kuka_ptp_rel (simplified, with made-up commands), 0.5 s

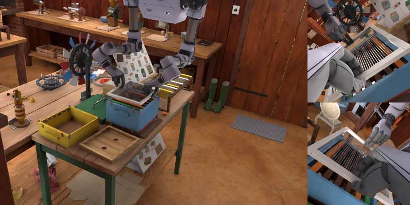R joints -6 -6 110 41 -101 -82, 332 -105 228, 0 15 -99, -1 99 15, 9, tips 15 35 124, 21 59 125, 5 59 125, -12 43 55, -28 41 51. L joints -7 -5 111 41 -101 -81, 330 110 228, 0 -15 -99, 0 99 -15, 9, tips 15 -34 123, 21 -58 125, 5 -58 125, -12 -43 56, -28 -40 51. Torso joints 788. Base. Camera 1695 783 962, -80 -38 -46, -46 88 8

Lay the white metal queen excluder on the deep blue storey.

R: PTP_REL {A1 -0.63, A2 1.07, A3 -4.27, A4 0.19, A5 4.06, A6 -3.42}
R: GRIP(0.0)
L: PTP_REL {A1 -0.49, A2 -0.28, A3 -5.02, A4 -0.49, A5 4.32, A6 -4.05}
L: GRIP(0.0)
